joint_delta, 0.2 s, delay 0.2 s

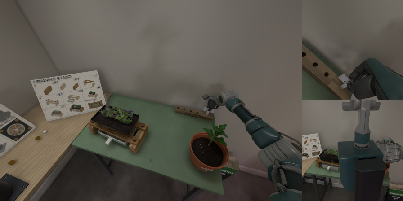R joints 50 49 -48 59 51 -50 21, 671 -442 92, -1 -1 -100, 97 -25 -1, 0, tips 15 40 124, 21 52 125, 4 51 124, -12 48 122, -28 49 109. Torso joints 768. Base. Head -3 43. Camera 137 -10 694, 73 -3 -68, -5 -100 0

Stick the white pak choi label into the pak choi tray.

R546535492554520435513500t502518493i499489495m500497499r500497499l500500500 B500500500 E501500
